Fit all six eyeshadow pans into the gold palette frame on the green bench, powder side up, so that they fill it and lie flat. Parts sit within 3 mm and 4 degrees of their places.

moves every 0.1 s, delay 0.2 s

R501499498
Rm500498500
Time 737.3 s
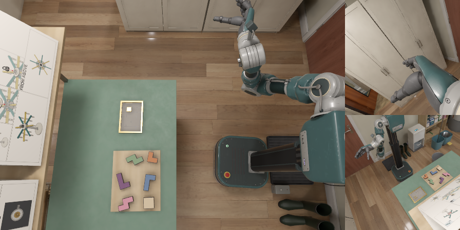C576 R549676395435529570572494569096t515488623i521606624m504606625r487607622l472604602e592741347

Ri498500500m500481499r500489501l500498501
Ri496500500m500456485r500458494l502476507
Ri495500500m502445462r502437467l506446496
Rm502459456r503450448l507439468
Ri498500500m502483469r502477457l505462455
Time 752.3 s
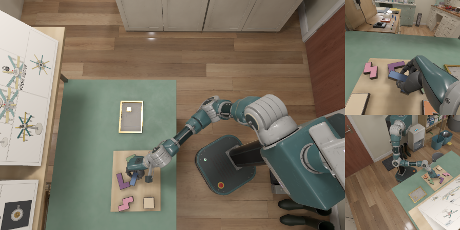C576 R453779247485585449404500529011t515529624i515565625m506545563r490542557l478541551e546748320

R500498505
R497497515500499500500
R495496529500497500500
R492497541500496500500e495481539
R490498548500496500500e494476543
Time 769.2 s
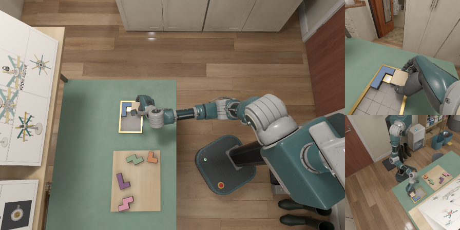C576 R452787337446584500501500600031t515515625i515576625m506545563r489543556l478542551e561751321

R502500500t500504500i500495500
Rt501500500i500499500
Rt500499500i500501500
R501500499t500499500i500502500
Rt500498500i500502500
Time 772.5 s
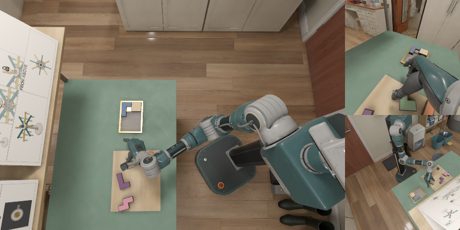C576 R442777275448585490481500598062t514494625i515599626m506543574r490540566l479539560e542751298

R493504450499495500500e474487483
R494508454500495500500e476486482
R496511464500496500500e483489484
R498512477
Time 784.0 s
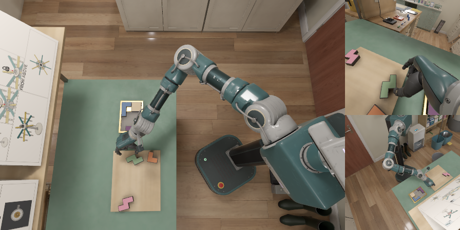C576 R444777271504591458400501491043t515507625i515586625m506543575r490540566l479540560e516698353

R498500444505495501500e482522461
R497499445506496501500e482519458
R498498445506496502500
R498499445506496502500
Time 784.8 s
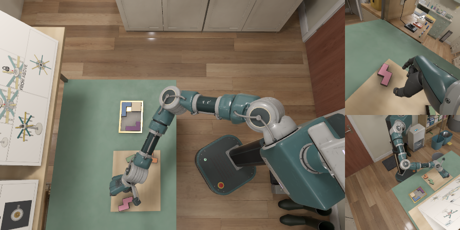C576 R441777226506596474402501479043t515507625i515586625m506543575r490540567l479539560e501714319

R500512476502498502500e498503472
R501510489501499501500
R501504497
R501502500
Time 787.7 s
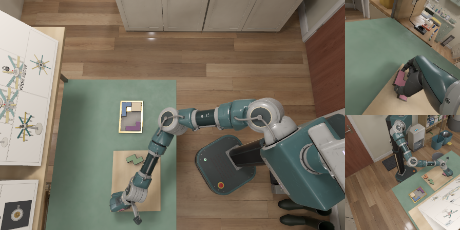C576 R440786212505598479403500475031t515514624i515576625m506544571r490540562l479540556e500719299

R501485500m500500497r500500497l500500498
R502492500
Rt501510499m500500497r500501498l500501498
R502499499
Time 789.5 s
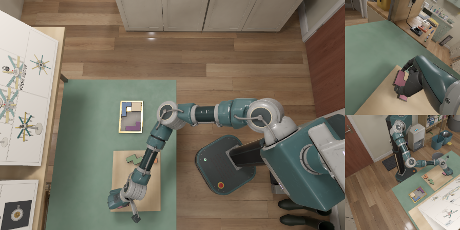C576 R439779218505598480403500477031t515514624i515575626m506545563r490543556l478542551e499716305

R500499550501504500500e507489539
R500500550501504500500e509489538
R500499550501504500500e510487537
R500499551500503500500e511486536
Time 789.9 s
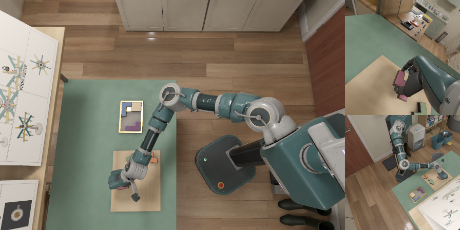C576 R439778238503598480402500482031t515514624i515575626m506545563r490543556l478542551e501712321

R500499550500503500500e512484534
R500500551501504500500e512483532
R500499550501504500500
R500499550501504500500
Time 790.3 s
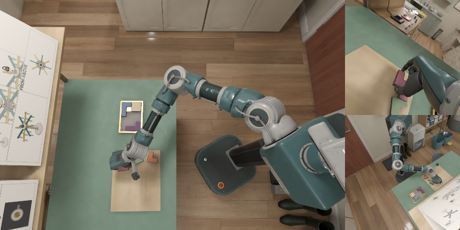C576 R438778259502598480401499487031t515514624i515575626m506545563r490543556l478542551e506707337

R500499551501504500500
R500499551501504500500
R500498551500504500500
R501499550500504500500
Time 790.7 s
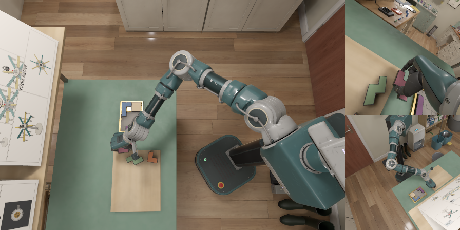C576 R438778281501598481400499493031t515514624i515575626m506545563r490543556l478542551e511699348

R500499551501504501500
R500499550501503501500
R500501549501503500500
R501504545500503500500
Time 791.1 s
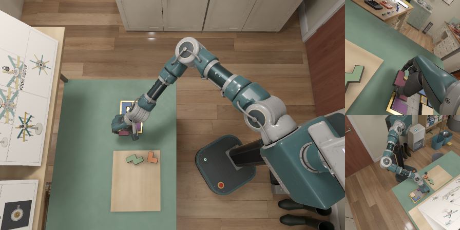C576 R437778302499598482400499498031t515514624i515575626m506545563r490543556l478542551e517691357

R501507534500503500500
R502509522
R502508510501501500500
R502505503
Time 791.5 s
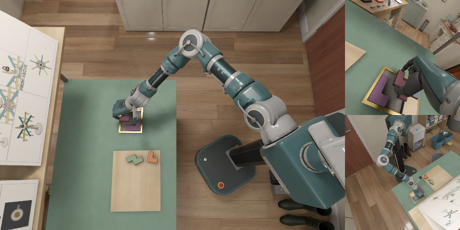C576 R437780318499598482400499502031t515514624i515575626m506545563r490543556l478542551e520685361

hold
hold
hold
hold
hold
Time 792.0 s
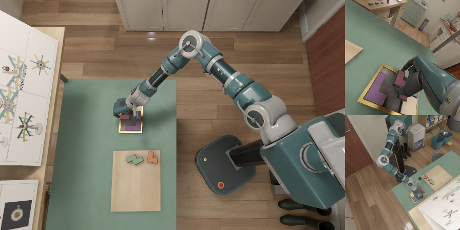C576 R437782320498598483400499503031t515514624i515575626m506545563r490543556l478542551e520686361

R502502498499499500500
R503504497
R503506498
R502506499500500501500
R502506500
R502505500
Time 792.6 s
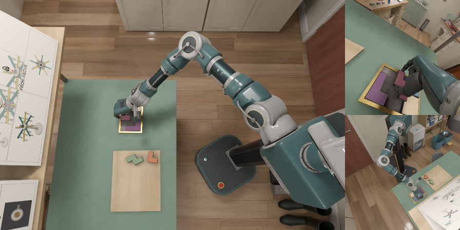C576 R437784319499598482400499502031t515514624i515575626m506545563r490543556l478542551e520687361

R502505500
R502504499
R502503499
hold
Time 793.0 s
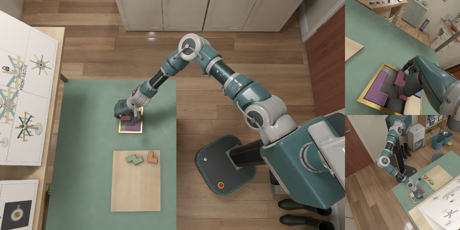C576 R437786320498598482400498502031t515514624i515575626m506545563r490543556l478542551e520689360

R502499500
hold
hold
hold
R502500499t501505500i500495499
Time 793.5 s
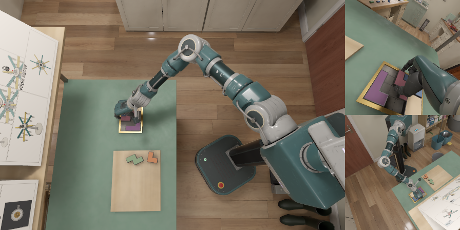C576 R437787320498598482400498502031t515514624i515575626m506545563r490543556l478542551e520690360

Rt500501500i500499500
Rt500499500i500501500
Rt500499500i501502500
Rt500498500i500502500
Rt500497500i500503500
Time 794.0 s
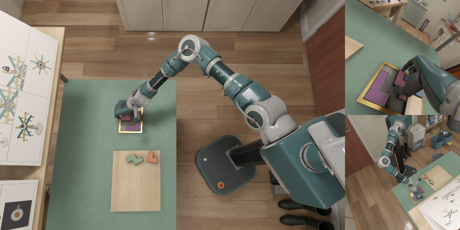C576 R437788320498598482400498502033t515512625i515576626m506545563r490543556l478542551e520690360

Rt500496500i500506500m500499504r500498503l500499503
Rt500499500i500504500m500498507r500497504
Rt500501500m500498507r500498506l501498506
Rm500500506l500499504
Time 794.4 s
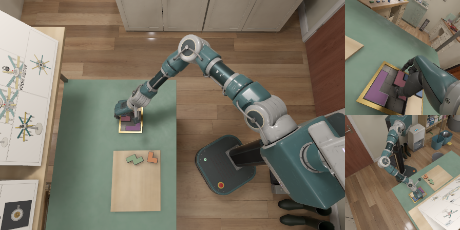C576 R437788320498598482400498502038t515510625i515580626m506544564r490543557l478541551e520690360

Rm500501505l500500503
Rt500501500r500500502l500500502
Rr500500502
Rr500500502
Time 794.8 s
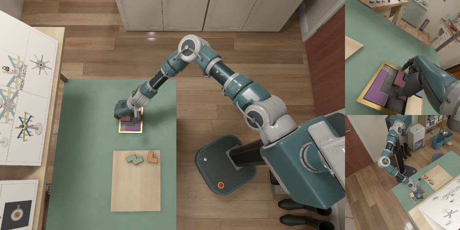C576 R437788320498598482400498502037t515510625i515582626m506543572r490541562l478540557e520690360

Rr500500502l501500501
hold
Rl500500501
Rr500500501
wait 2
R503496499
R503492499t500497500i500504500
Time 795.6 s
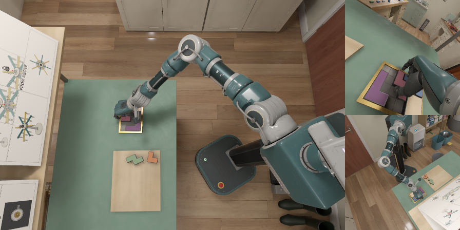C576 R437788320498598482400498502037t515511625i515582626m506543574r490540566l478540559e520690360

R502483500t500496500
R502475499
R504474496499497500500
R507480492499494500500
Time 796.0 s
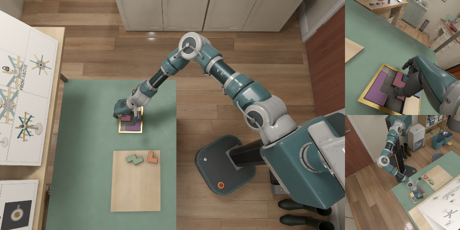C576 R437783320498598482400498502042t515508625i515586626m506543574r490540566l478540559e520687361

R511489486499489499500
R515496480498485499500
R516499478498482499500
R517500477498481499500
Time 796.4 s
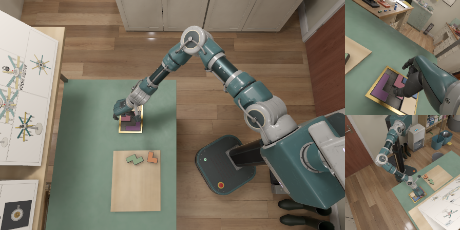C576 R440776316501598480400499491043t515507625i515586626m506543574r490540566l478540559e521682363

R517499476497481499500
R518499475497481499500
R518499475498481499500
R518499474498481499500
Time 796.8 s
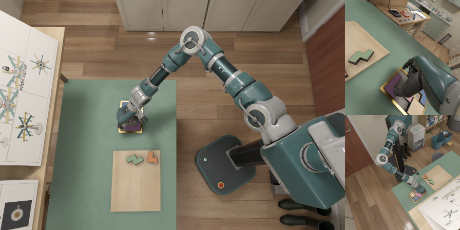C576 R446776307508597478406500465043t515507625i515586626m506543574r490540566l478540559e521682362

R517499475498481499500
R517499475498481499500e494508494
R516499475498481498500
R516498475498481498500
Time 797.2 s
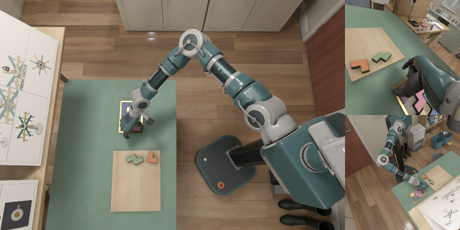C576 R453776297515597479419500441043t515507625i515586626m506543574r490540566l478540559e520684361

R517499475498481498500
R516499476499481498500
R516500476499481498500
R516500476499481498500
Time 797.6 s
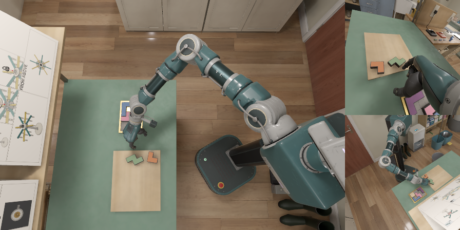C576 R459776287523595481438500422043t515507625i515586626m506543574r490540566l478540559e518688358

R516500476499481498500
R516500476499481497500
R516504476500482497500
R515508478500484498500
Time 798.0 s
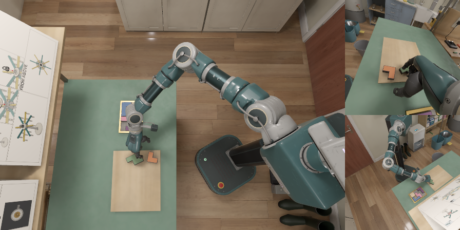C576 R465777277530595488461500408043t515507625i515586626m506543574r490540566l478540559e514694354

R512512483500487499500
R509512489500492499500
R505510495500496499500
R503506499
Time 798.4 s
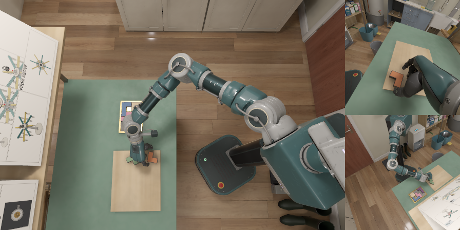C576 R470780270535594494482501402043t515507625i515586626m506543574r490540566l478540559e510701347

R501502500
hold
hold
hold
hold
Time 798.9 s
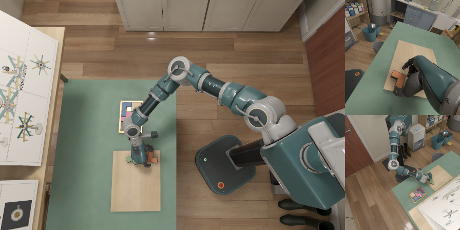C576 R471783269536593495484501401043t515507625i515586626m506543574r490540566l478540559e510703344

hold
hold
R501499500
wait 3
R501501500
R501504501499500501500
R502508500
R502511500t500502500i500499500
R501510500t500505500i500496500
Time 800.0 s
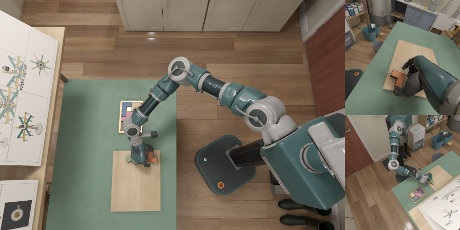C576 R471784269535593494484500401043t515507625i515586626m506543574r490540566l478540559e510703344

R501506500
Rt500504500i500497500
Rt500503500i500496500
Rt500503500i500496500
